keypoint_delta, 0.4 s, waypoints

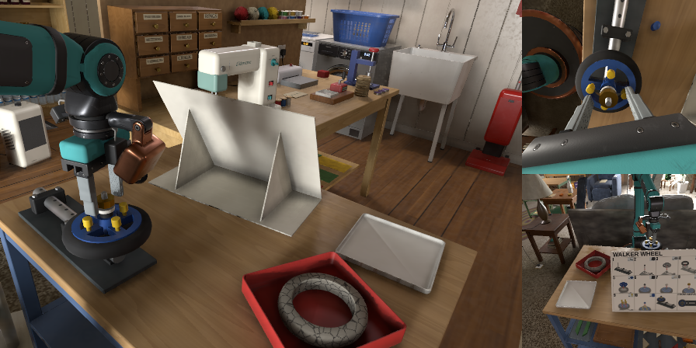R -245 345 550, -1 100 0, 28 0 96, 58. Camera 488, 3 45 89, 100 -7 0

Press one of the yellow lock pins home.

R498507499478500512526500488
